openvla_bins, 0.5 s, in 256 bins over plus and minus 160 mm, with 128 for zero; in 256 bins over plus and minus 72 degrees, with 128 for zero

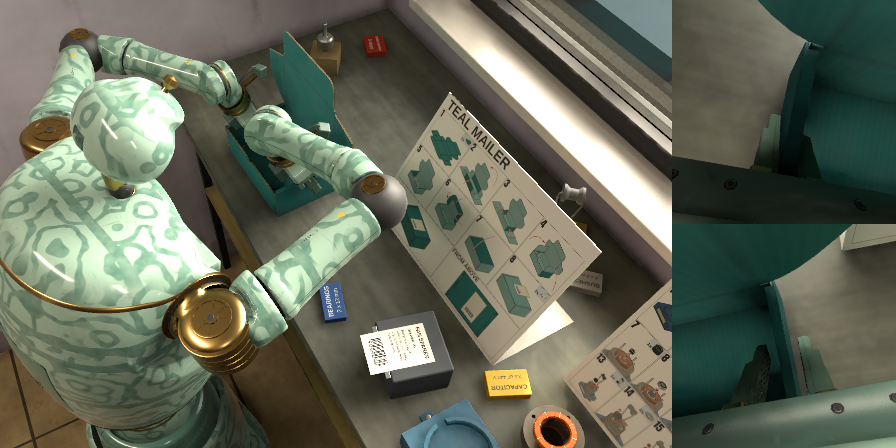R -55 -90 1391, 33 39 86, 53 67 -51, 31. L -166 -221 1539, 39 34 86, 52 68 -51, 10. Base. Camera 1116, 0 -60 -80

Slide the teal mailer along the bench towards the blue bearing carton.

107 121 72 122 121 134 82 139 142 116 128 129 129 17 128 128 128
